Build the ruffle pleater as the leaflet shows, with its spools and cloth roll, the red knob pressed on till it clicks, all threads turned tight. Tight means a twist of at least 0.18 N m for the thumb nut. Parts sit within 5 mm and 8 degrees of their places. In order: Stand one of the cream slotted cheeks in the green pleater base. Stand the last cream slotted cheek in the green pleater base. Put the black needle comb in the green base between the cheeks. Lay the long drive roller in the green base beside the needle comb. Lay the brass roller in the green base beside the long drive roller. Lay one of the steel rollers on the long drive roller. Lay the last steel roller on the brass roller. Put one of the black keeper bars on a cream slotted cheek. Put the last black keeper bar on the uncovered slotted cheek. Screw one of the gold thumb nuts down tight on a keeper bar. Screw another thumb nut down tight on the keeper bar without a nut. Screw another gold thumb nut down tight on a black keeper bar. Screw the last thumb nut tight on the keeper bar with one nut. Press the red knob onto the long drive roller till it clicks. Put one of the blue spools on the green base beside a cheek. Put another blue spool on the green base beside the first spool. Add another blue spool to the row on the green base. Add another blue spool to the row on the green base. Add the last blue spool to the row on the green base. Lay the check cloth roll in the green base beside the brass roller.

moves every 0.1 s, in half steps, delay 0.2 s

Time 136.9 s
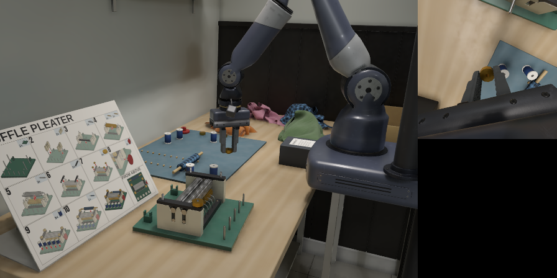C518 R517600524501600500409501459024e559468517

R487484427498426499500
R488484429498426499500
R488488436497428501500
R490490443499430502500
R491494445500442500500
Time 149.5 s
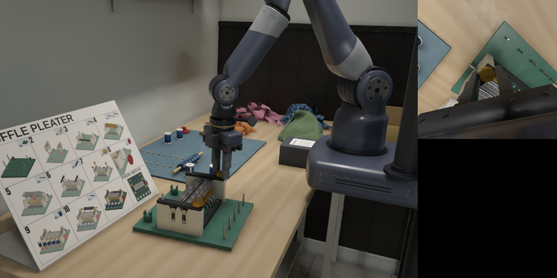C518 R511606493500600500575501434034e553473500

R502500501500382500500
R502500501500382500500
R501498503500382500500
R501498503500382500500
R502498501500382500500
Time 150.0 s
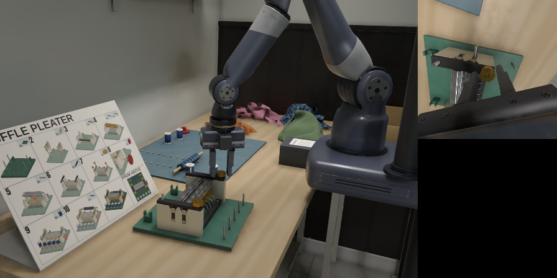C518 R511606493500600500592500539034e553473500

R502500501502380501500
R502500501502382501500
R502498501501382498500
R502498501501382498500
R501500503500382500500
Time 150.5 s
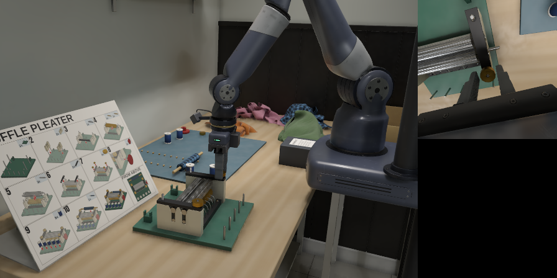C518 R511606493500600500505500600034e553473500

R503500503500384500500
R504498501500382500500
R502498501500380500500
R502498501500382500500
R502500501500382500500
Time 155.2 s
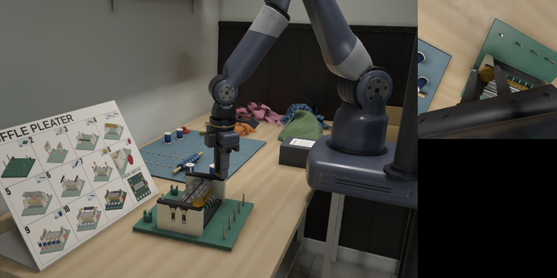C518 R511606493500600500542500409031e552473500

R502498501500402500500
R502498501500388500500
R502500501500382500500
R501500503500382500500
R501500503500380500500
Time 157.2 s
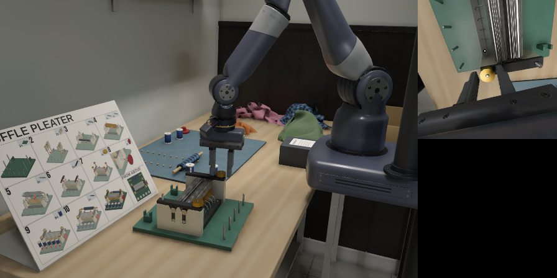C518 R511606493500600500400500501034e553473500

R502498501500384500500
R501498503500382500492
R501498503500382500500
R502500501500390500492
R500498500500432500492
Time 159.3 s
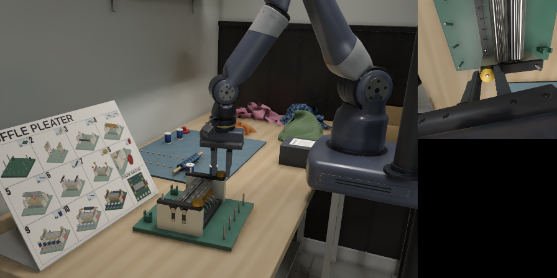C518 R511606493500600500408500538026e552473500

R502498501499618502500
R502498501500616500500
R502498501500616500500
R502498501499618502500
R502498501499620502500
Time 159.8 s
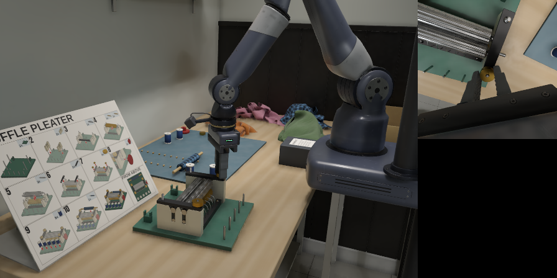C518 R511606493500600501493499600025e552473500

R502498501497616501500
R502498501498616499500
R502498501500616500500
R502498501500618500500
R502498501499620502500
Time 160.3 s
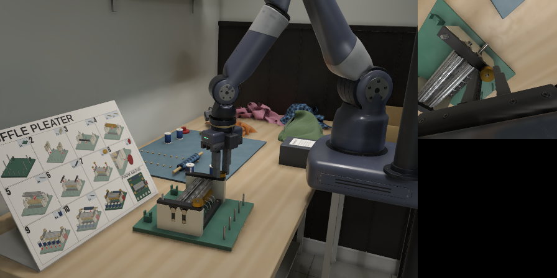C518 R511606493500600500586500551025e552473500

R502498501499620502500
R502498501500620500500
R502498501500612500500
R502498501499570502500
R502498501499526502500
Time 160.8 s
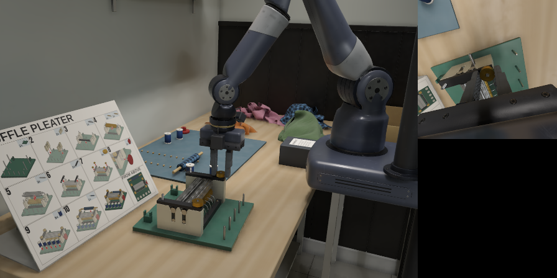C518 R511606493500600500584500446026e552473500

hold
R504498501500502500492
hold
R504498501500502500513
hold
hold
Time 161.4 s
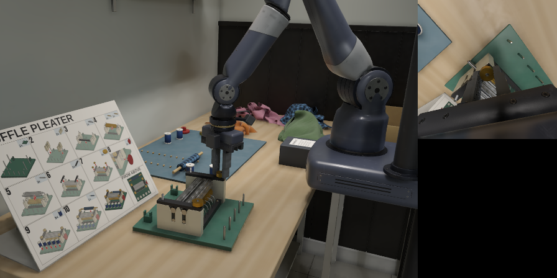C518 R511606493500600500571500429027e553473500

R501500503500500500500
hold
hold
hold
R502480501
R502460507500498500506
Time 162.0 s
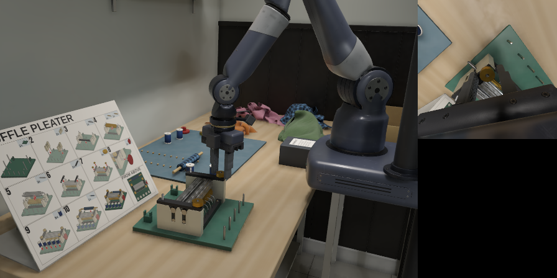C518 R511606493500600500571500429038e552473500

R505452538500490500500
R507458573500482500500
R507476605500472500500
R508498627500464500500
R509512636500462500500
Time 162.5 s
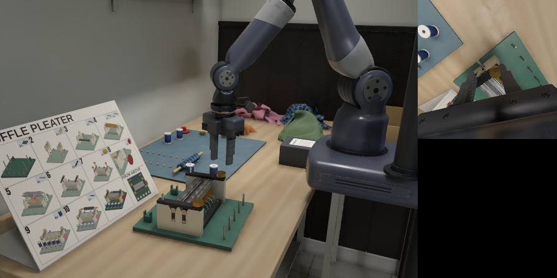C518 R512596504500600500577500436044e560467508

R510516638500462500500
R509514636502462501500
R510514636503462499500
R509516636503464499500
R508516638502462501500
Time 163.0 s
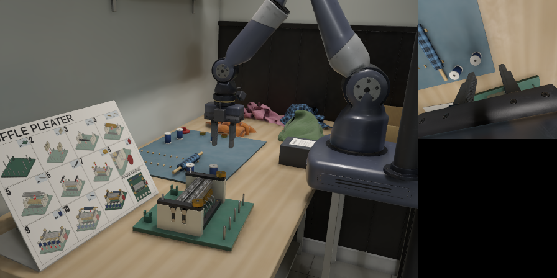C518 R514599540500600499595500467044e559470528

R509516636502462501500
R509516636502462501500
R509516636503462499500
R510516638503462499500
R509516636500464500500
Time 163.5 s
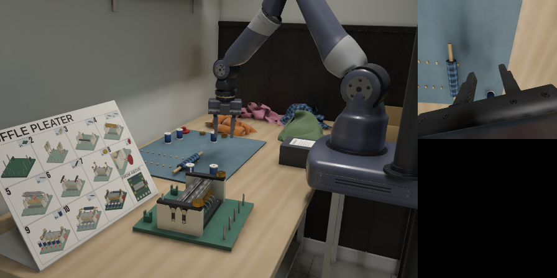C518 R516604578500600499600500503044e558479549

R508514638500464500500
R507514633502464501500
R507516633502462501500
R509518636502460501500
R507520629502462501500
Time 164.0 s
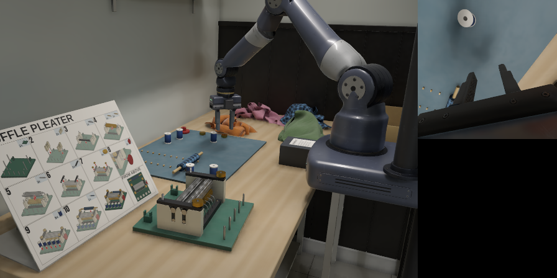C518 R518608615500600499593500537044e560495569

R507530607502470501500
R504538579502480501500
R503542544503488499500
R501540515
R499522502502500501500
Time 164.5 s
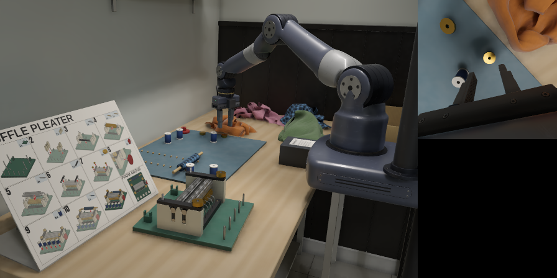C518 R520616644500600499579500561044e560518582

hold
R501500498
hold
hold
hold
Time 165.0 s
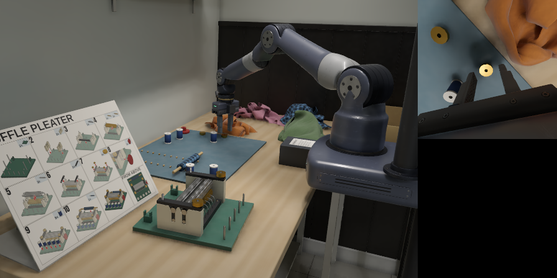C518 R520621645500600500579500562044e560520583

R500496496
hold
hold
hold
R501510498
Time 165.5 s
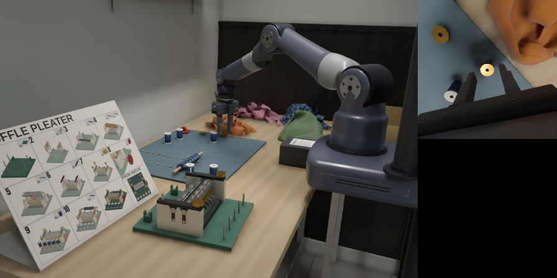C518 R519621644500600500579500562044e560520583

R501520496
R501524496
R501518498
R501510498
hold
hold
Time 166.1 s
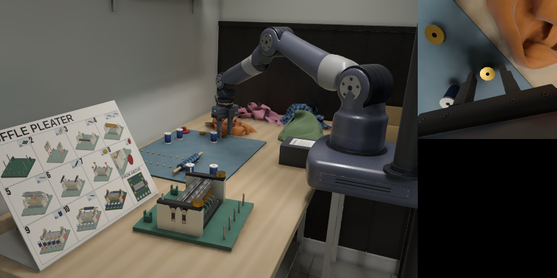C518 R519626644500600500579500562044e559523584

R502498501500500500460
R502498501500500500460
R501498498500500500460
R501496498500500500467
hold
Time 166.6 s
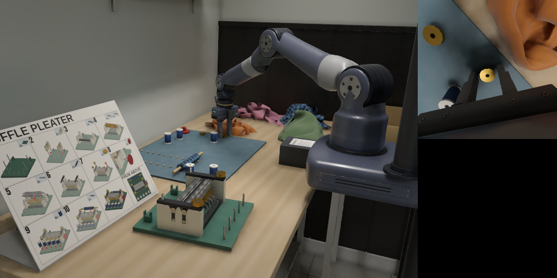C518 R519626644501600500579500562028e559523584

hold
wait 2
R501480496
R500458494
R497438480500496500500
R494430459500488500500
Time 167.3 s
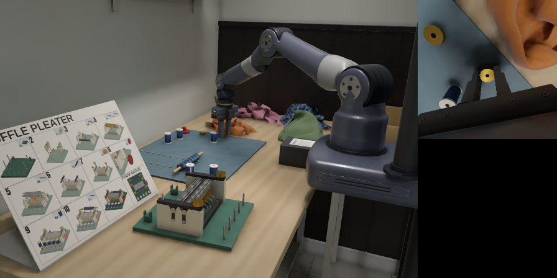C518 R519623644500600500579500562025e559520583

R487440437500464500500
R482460416500440500500
R478476400498428499500
R478482389498426499500
R475488384499426502500
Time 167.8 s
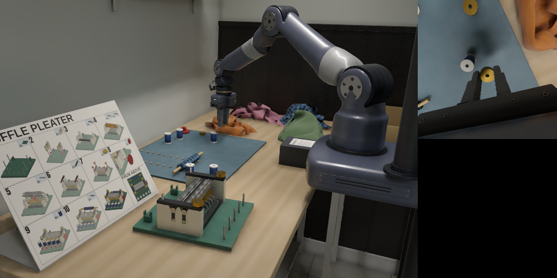C518 R515610628500600500554500584025e558500572

R475488384499426502500
R474488381498426499500
R475488384498428499500
R475488384500426500500
R475488384499426502500
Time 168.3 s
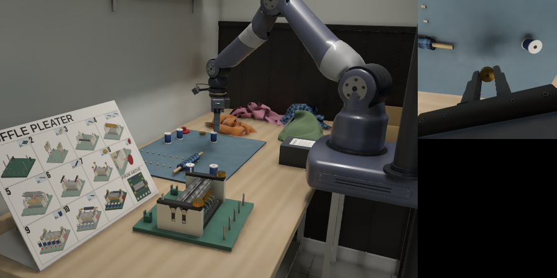C518 R508606597501600500486500599025e554487555

R474488383499426502500
R475488386500428500500
R475488386498426499500
R475488386497426501500
R475488384499426502500
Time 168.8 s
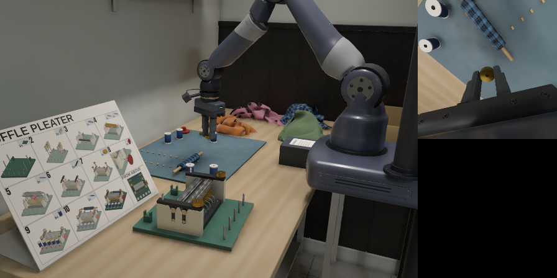C518 R501604565500600500425500566025e550480537

R475488384500428500500
R475488386500428500500
R475488386498426499500
R477488386498426499500
R474488388497428501500
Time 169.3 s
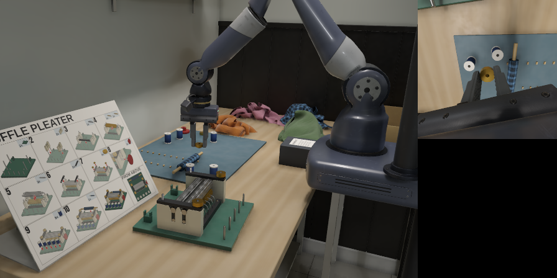C518 R494601533500600500400500501025e548477520

R474488388499428502500
R475490386499426502500
R475490386500426500500
R474488388498428499500
R473486385497426501500
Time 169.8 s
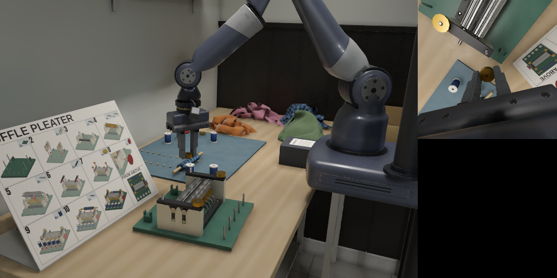C518 R486598501500600500423500436025e546478503

R476488388499426502500
R476490393500426500500
R477492402498430499500
R482498416497442501500
R487504433499456502500
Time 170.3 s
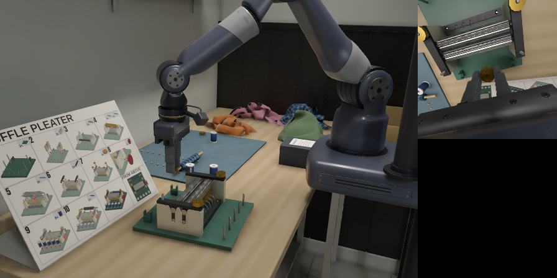C518 R479595470500600500483500401025e543484488

R491518456500476500500
R495528479
R500520496
R502504501499500502500
hold
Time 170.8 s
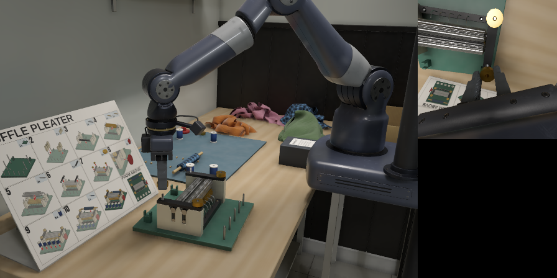C518 R476600456501600500510500401025e540490482

hold
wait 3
R503498503
hold
hold
hold
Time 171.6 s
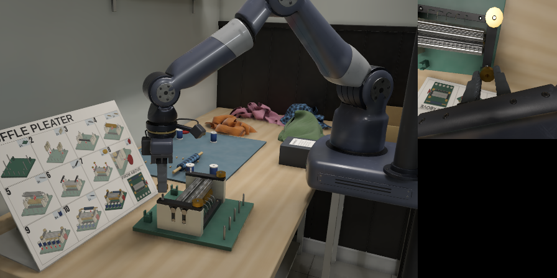C518 R476600457500600500511500401025e540490483

R503504503
R503510503
R502510501
R502506501
R502506501
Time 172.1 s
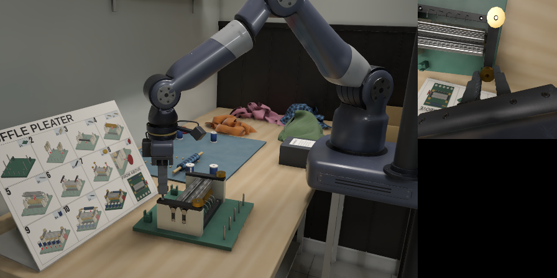C518 R477602457500600500510500401025e539490482

R501508503
R502512501
R502512501
R502510501
R502506501
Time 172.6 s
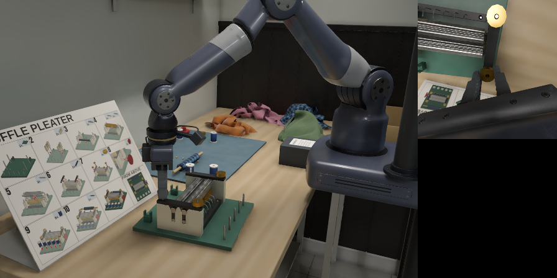C518 R477605457500600500510500401025e538492482

hold
hold
R502500501498548499500
R502500501498598499500
R502500501500616500500
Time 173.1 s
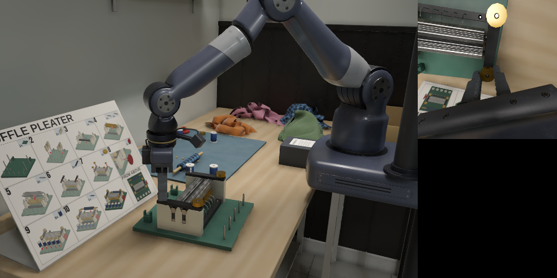C518 R476606457500600500496500400025e538493482

R502500501500618500500
R502500501498616499500
R502500501498616499500
R502500501498618499500
R502500501500618500500
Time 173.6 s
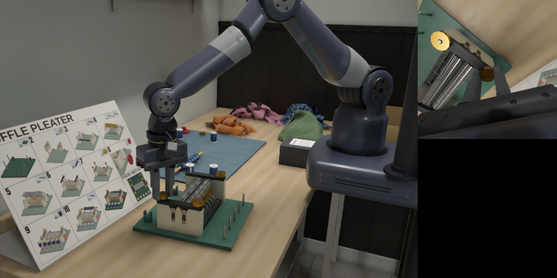C518 R476606457500600500409500458024e538493482

R502500501500618500500
R502502501498618499500
R502502501498616499500
R502502501500616500500
R502502501500618500500
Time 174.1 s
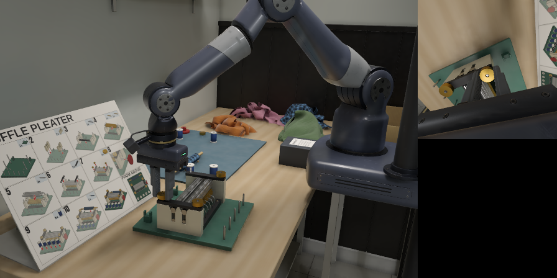C518 R476606457500600500423500563024e538493482

R502502501498616499500
R502502501498618499500
R502502501500616500500
R502502501498618499500
R502502501498618499500
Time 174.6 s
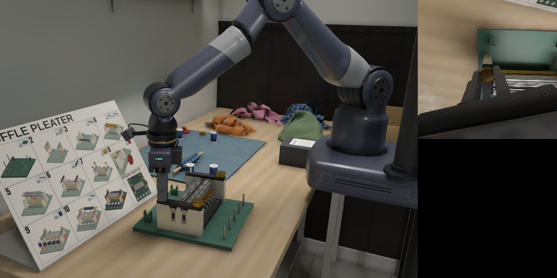C518 R476606457500600500522500597024e538493482

R502502501500616500500
R502502501500616500500
R502502501498616499500
R502502501498618499500
R502502501500618500500
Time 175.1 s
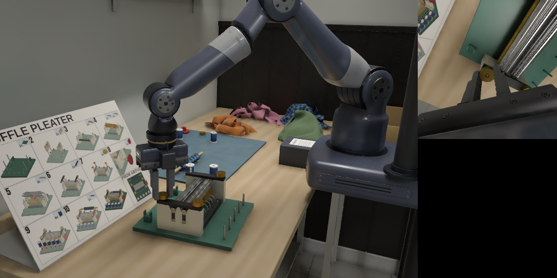C518 R476606457500600500597500524024e538493482

R502502501500618500500
R502502501500618500500
R502502501500608500500
R502502501500568500500
R502502501500524500500
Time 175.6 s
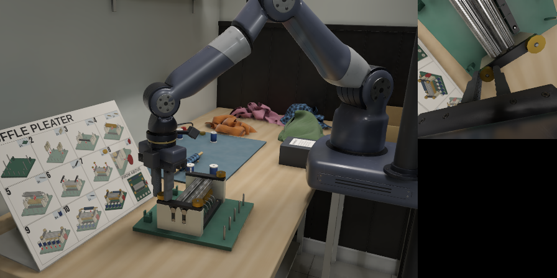C518 R476606457500600500566500425024e538493482

hold
hold
R502502501500454500510
R502502501500408500500
R502500501500388500500
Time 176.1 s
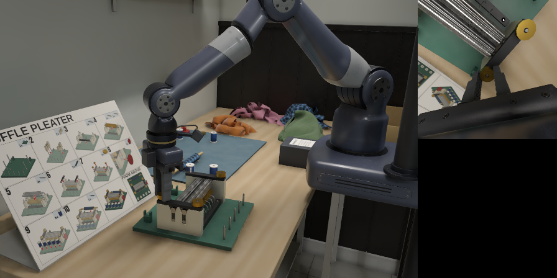C518 R476606457500600500567500426027e538493482

R502498501499384502500
R504498501499382502500
R503498503500382500500
R501498503500382500500
R500498500500382500500
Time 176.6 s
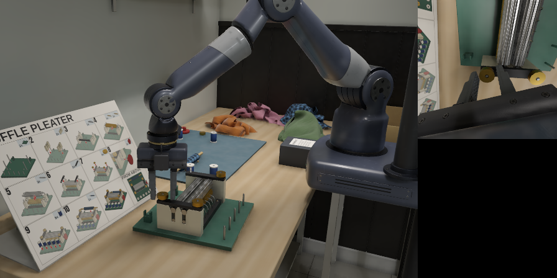C518 R477606457500600500597500526034e538493482

R502498501500382500500
R502498501500382500500
R502498501502382501500
R502498501501380503500
R504498501500382500500
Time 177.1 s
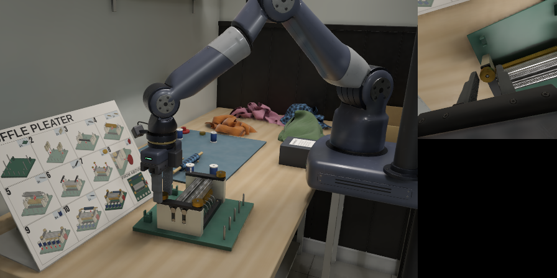C518 R476606457500600500519500598034e538493482

R503498503500382500500
R502500501500382500500
R502498501500382500500
R502498501500380500500
R502498501499384502500
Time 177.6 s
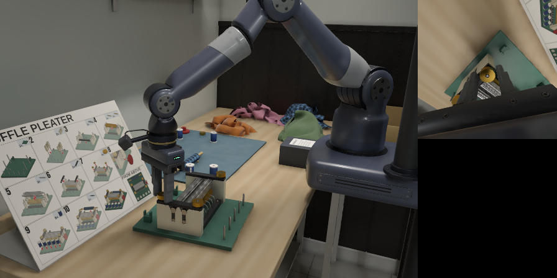C518 R477606457500600500419500559034e538493482

R502498501499384502500
R501498503501382503500
R501498503502382501500
R502498501502380501492
R502498501500382500500
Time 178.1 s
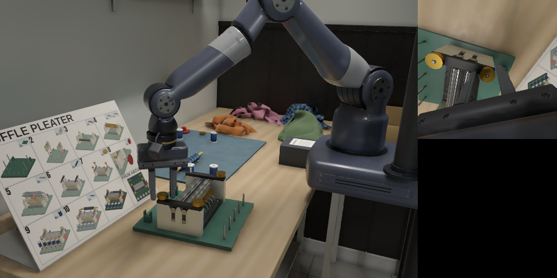C518 R476606457500600500412500453034e538493482

R502498501500390500492
R502500501499432502500
R502500501499474502500
R502500501500496500492
hold
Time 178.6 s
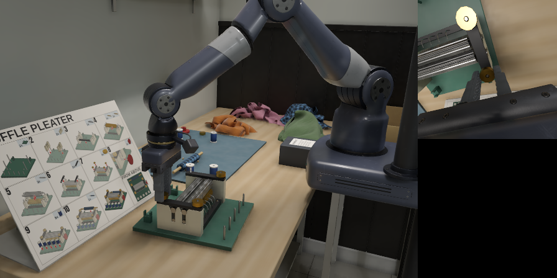C518 R476606457500600500468499405026e538493482

hold
R502500501500550500500
R502500501500600500500
R502500501500616500500
R502498501498616499500
R502498501498618499500
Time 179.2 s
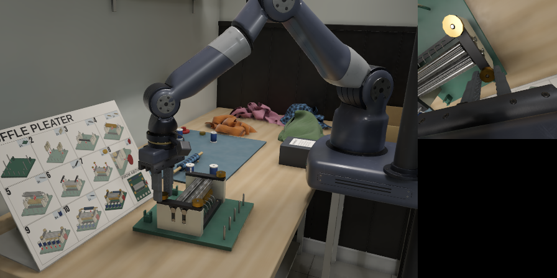C518 R476606457500600500428500431026e538493482

R502498501500620500500
R502498501500618500500
R502498501498616499500
R502498501498618499500
R502498501498618499500
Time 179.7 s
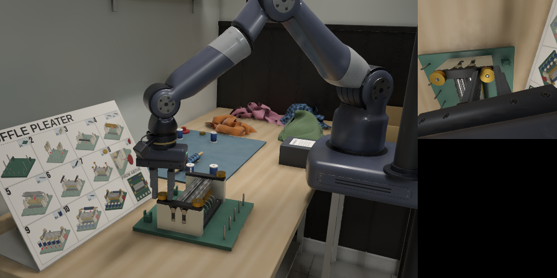C518 R476606457500600500406500534026e538493482

R502498501500618500500
R502498501500616500500
R502498501498616499500
R502498501498618499500
R502498501498618499500
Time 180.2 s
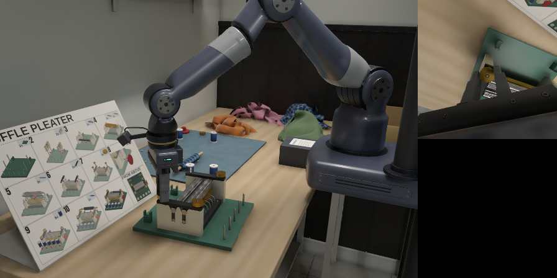C518 R476606457500600500489500599026e538493482

R502498501498616499500
R502498501500618500500
R502498501500620500500
R502498501500620500500
R502498501500618500500
